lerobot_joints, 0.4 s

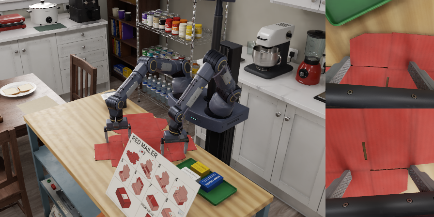R joints -17 74 -11 43 -8 70 -44, 644 -54 15, -4 2 -100, 87 -49 -4, 110. L joints -6 41 -13 99 -18 38 71, 492 225 17, 4 -2 -100, 88 -48 4, 110. Torso joints 560. Base. Camera 1498 1281 1075, -58 -66 -48, -76 65 2
{"right_j1.pos": -17.2, "right_j2.pos": 73.8, "right_j3.pos": -11.4, "right_j4.pos": 42.6, "right_j5.pos": -7.6, "right_j6.pos": 70.4, "right_j7.pos": -43.9, "right_grip.pos": 100, "left_j1.pos": -6.3, "left_j2.pos": 41.1, "left_j3.pos": -12.7, "left_j4.pos": 99.3, "left_j5.pos": -17.5, "left_j6.pos": 38.0, "left_j7.pos": 71.4, "left_grip.pos": 100, "t1.pos": 560.0, "forward.pos": 0.0, "left.pos": 0.0, "turn_left.pos": 0.0}

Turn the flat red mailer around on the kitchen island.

{"right_j1.pos": -16.9, "right_j2.pos": 72.8, "right_j3.pos": -10.8, "right_j4.pos": 41.6, "right_j5.pos": -7.5, "right_j6.pos": 72.8, "right_j7.pos": -45.5, "right_grip.pos": 100, "left_j1.pos": -5.9, "left_j2.pos": 38.9, "left_j3.pos": -12.5, "left_j4.pos": 99.6, "left_j5.pos": -17.2, "left_j6.pos": 39.2, "left_j7.pos": 70.4, "left_grip.pos": 100, "t1.pos": 560.3, "forward.pos": 0.0, "left.pos": 0.1, "turn_left.pos": 0.0}
